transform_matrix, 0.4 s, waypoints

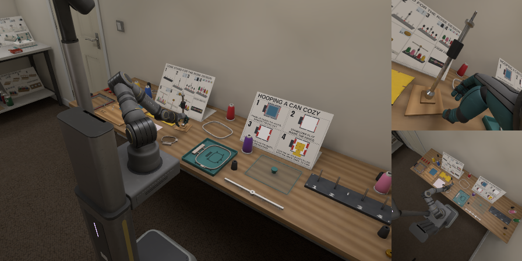R 526 193 854, 39 16 -91, 87 -38 31, 29, tips 13 13 105, 18 55 106, 4 55 106. Base. Camera -511 -708 1706, 66 51 -55, 62 -79 2
matrix: 0.296 0.872 0.391 0.526 0.909 -0.382 0.164 0.193 0.292 0.307 -0.906 0.854; gripper: 0.029; thumb: 0.013 0.013 0.105; index: 0.018 0.055 0.106; middle: 0.004 0.055 0.106
base: 0.000 0.000 0.000

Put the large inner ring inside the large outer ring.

matrix: 0.224 0.960 0.167 0.601 0.972 -0.233 0.031 0.092 0.069 0.156 -0.985 0.840; gripper: 0.010; thumb: 0.013 0.026 0.103; index: 0.018 0.050 0.103; middle: 0.004 0.052 0.104
